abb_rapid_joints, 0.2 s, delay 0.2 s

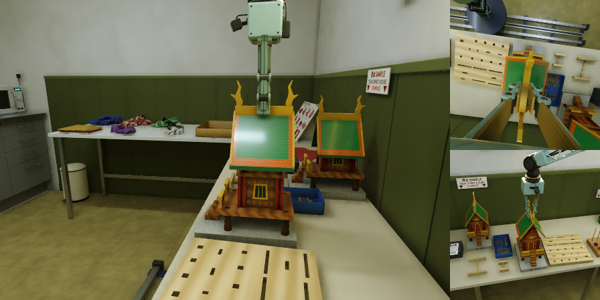R joints 48 29 91 -1 59 43, 559 -585 363, 0 -1 -100, 100 -1 0, 15. Torso joints 147. Camera -219 -596 427, 96 14 -23, 15 -99 0
MoveAbsJ [47.6,29.3,91.0,-0.7,59.3,43.4], vmax, fine, tool0;
g_MoveTo 15.2;
Set_torso [147.2];

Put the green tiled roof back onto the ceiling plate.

MoveAbsJ [47.8,30.2,92.7,-0.2,56.6,42.9], vmax, fine, tool0;
g_MoveTo 0.1;
